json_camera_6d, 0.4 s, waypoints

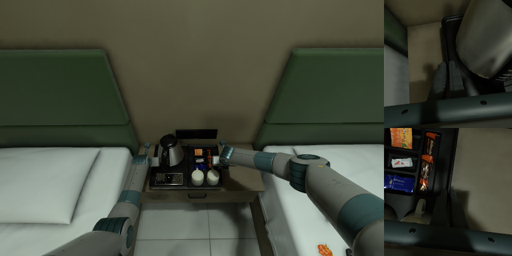R 167 226 1058, 0 39 92, 100 -1 1, 7. L -233 197 1074, 0 15 99, 100 0 0, 7. Base. Head -2 47. Camera 1467, 0 -68 -74
{"right": {"position": [0.167, 0.226, 1.058], "rotation": [-0.011, -0.919, 0.395, 1.000, -0.009, 0.008], "gripper": 0.007}, "left": {"position": [-0.233, 0.197, 1.074], "rotation": [-0.003, -0.988, 0.154, 1.000, -0.003, 0.002], "gripper": 0.007}, "base": [0.000, 0.000, 0.000], "head": [-0.036, 0.822]}

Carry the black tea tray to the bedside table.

{"right": {"position": [0.167, 0.223, 1.077], "rotation": [-0.011, -0.922, 0.387, 1.000, -0.009, 0.006], "gripper": 0.000}, "left": {"position": [-0.234, 0.192, 1.091], "rotation": [-0.002, -0.988, 0.152, 1.000, -0.002, 0.001], "gripper": 0.000}, "base": [0.000, 0.000, 0.000], "head": [-0.037, 0.822]}
